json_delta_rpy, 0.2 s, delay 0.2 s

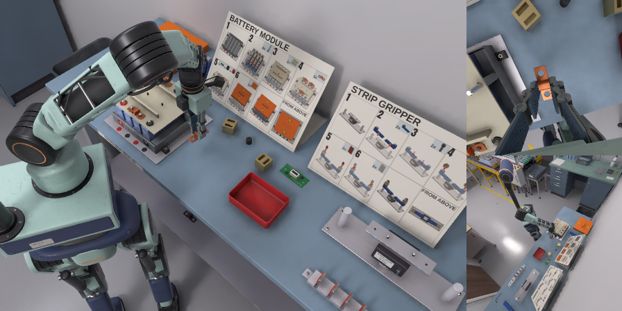R 170 -373 953, -1 0 -100, -91 -42 1, 21. Base. Camera -651 -237 1914, 58 -17 -80, -30 -96 0

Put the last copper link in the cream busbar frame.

{"arm": {"position": {"x": 14.8, "y": 0.8, "z": 19.1}, "rotation": {"roll": -0.2, "pitch": 0.0, "yaw": -7.7}, "grip": 0.09}}
